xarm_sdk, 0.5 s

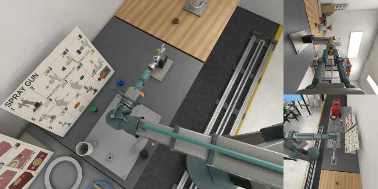R 417 -526 164, -73 -68 0, 0 0 100, 16. Base. Camera 518 -224 856, -8 -31 -95, -96 26 0
arm.set_servo_cartesian([416.8, -525.8, 163.8, 90.2, -0.2, -46.9])
arm.set_gripper_position(138)
base.move(0.0, 0.0, 0.0)

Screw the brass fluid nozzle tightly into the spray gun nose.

arm.set_servo_cartesian([407.7, -534.0, 163.8, 90.2, -0.2, -47.6])
arm.set_gripper_position(0)
base.move(-0.1, -0.1, 0.0)
